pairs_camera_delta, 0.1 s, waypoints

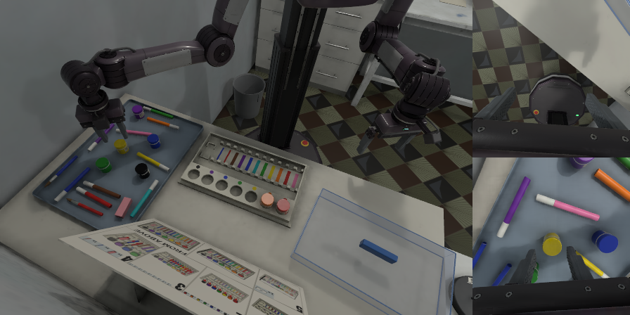R -367 -65 763, -2 58 82, 96 -21 16, 47. L 419 -30 733, -2 57 82, -99 11 -10, 110. Base. Camera 670, 2 -58 -82

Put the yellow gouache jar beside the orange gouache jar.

R: position x=+1 y=+4 z=+5 rotation rx=+0.0 ry=-0.1 rz=+0.0 | L: position x=+0 y=+0 z=+0 rotation rx=-0.1 ry=+0.0 rz=+0.0 | base forward=+0 left=+0 turn_left=+0.0
